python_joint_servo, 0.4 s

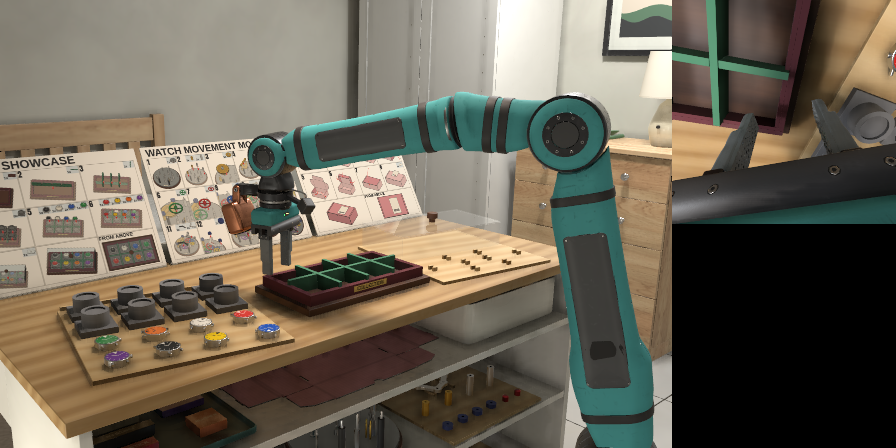R joints -1 7 95 -1 78 3, 730 11 76, 0 -1 -100, 3 100 -1, 59. Base. Camera 47 1175 485, 42 -88 -23, -90 -43 1
arm.servo_j([-0.020, 0.129, 1.654, -0.011, 1.358, 0.049])
arm.gripper.move(0.059)
base.move(0.000, 0.000, 0.000)

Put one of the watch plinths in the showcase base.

arm.servo_j([-0.146, 0.228, 1.533, -0.001, 1.373, -0.017])
